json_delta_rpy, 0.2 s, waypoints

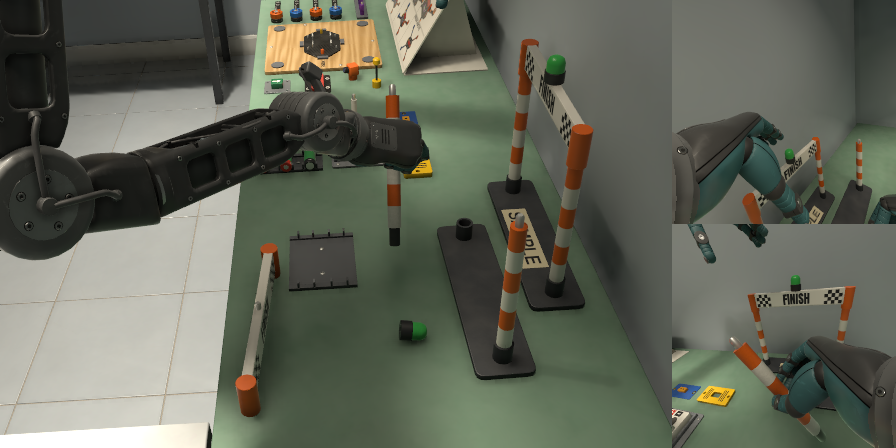R 381 -32 177, 8 63 -78, 100 -8 4, 14, tips 16 30 124, 24 60 125, 6 60 125, -10 42 56. L 509 54 380, 3 -53 -85, -81 48 -33, 96, tips 15 12 123, 21 -106 124, 4 -106 125, -13 -107 122. Camera 285 -943 757, 0 79 -61, 100 -4 -5

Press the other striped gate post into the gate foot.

{"right": {"position": {"x": 33.5, "y": 2.4, "z": 14.9}, "rotation": {"roll": 9.6, "pitch": -0.3, "yaw": -0.5}, "grip": 0.01, "thumb": {"thumb_x": 1.3, "thumb_y": 16.1, "thumb_z": -5.0}, "index": {"index_x": -2.0, "index_y": -6.9, "index_z": -2.8}, "middle": {"middle_x": -0.2, "middle_y": -8.4, "middle_z": -4.2}, "ring": {"ring_x": 0.0, "ring_y": 0.0, "ring_z": -0.1}}, "left": {"position": {"x": -0.1, "y": 0.3, "z": -0.3}}}
